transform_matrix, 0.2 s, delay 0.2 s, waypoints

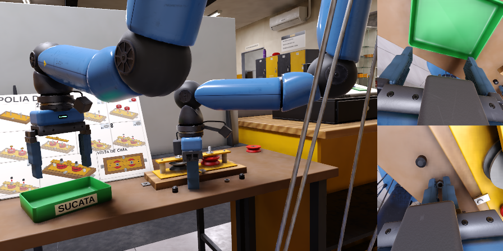R 404 -45 15, 0 0 -100, 69 -72 0, 12. L 537 222 102, 0 0 -100, 0 -100 0, 94. Base. Camera -65 460 245, 68 -72 -12, -73 -68 -5
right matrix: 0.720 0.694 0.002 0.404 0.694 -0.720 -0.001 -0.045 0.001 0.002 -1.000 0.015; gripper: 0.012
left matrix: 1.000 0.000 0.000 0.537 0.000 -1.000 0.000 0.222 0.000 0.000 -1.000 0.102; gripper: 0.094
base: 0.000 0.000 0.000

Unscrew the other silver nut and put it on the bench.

right matrix: 0.718 0.696 0.003 0.404 0.696 -0.718 0.000 -0.045 0.002 0.002 -1.000 0.015; gripper: 0.025
left matrix: 1.000 0.000 0.000 0.537 0.000 -1.000 0.000 0.222 0.000 0.000 -1.000 0.101
